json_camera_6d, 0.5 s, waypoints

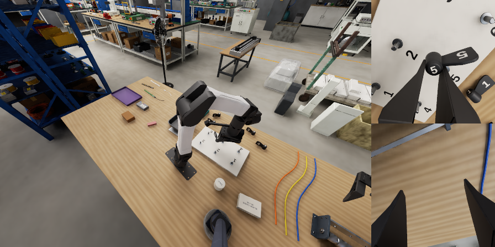R 615 304 435, -2 68 74, -65 -57 50, 75. L 183 86 687, -8 65 75, 32 -70 64, 20. Camera 1494, 0 -67 -75
{"right": {"position": [0.615, 0.304, 0.435], "rotation": [-0.760, 0.469, -0.451, -0.650, -0.569, 0.504], "gripper": 0.075}, "left": {"position": [0.183, 0.086, 0.687], "rotation": [-0.944, -0.291, 0.154, 0.320, -0.699, 0.640], "gripper": 0.020}}

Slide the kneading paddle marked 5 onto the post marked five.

{"right": {"position": [0.615, 0.304, 0.435], "rotation": [-0.759, 0.469, -0.451, -0.650, -0.569, 0.503], "gripper": 0.075}, "left": {"position": [0.203, 0.080, 0.691], "rotation": [-0.976, 0.090, -0.198, -0.201, -0.719, 0.666], "gripper": 0.017}}
